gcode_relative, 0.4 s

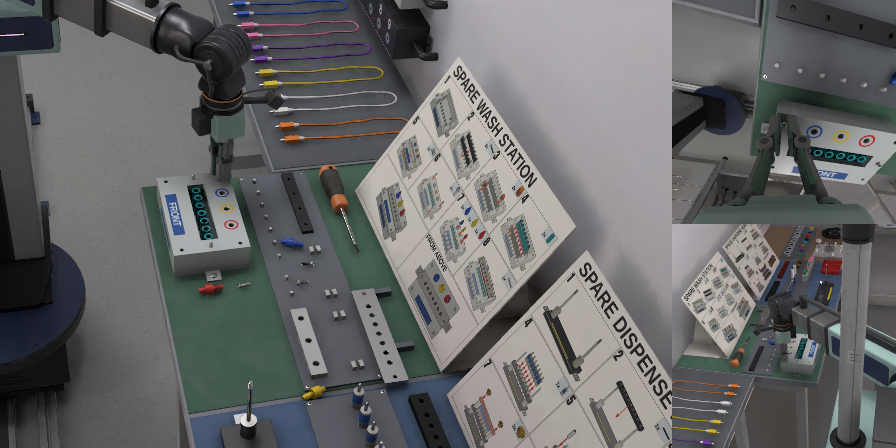R 443 457 61, 0 0 -100, 97 26 0, 7. Base. Camera 1760 215 1137, -71 25 -66, 25 96 9

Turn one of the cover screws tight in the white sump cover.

G91 G1 X-0.4 Y-0.9 Z-0.1 A0.0 B0.0 C-47.2 S0.0
